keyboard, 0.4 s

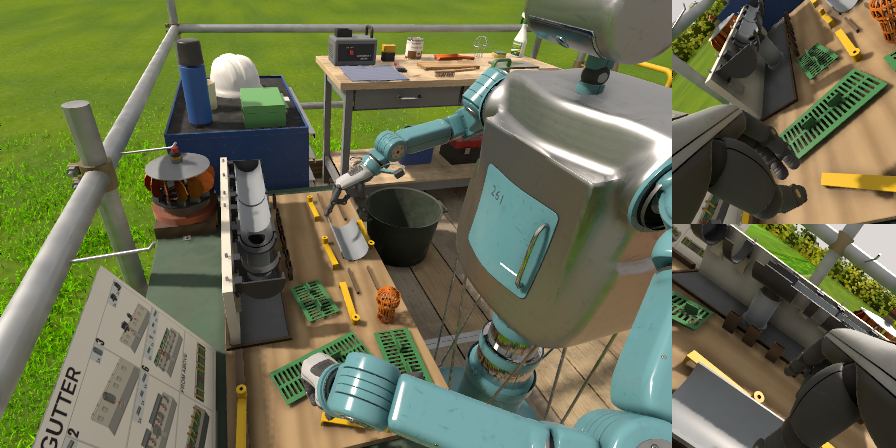R 44 597 926, -13 97 -21, -96 -17 -24, 62, tips 15 -7 124, 15 97 126, 6 43 74. L 3 600 359, 0 100 2, 56 1 -83, 16, tips 15 -31 124, 24 -63 125, 6 -62 125. Base. Camera 1456, 2 57 82, 100 -4 0

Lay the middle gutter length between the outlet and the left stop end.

R> d5 f12 w1 x1 L> x1
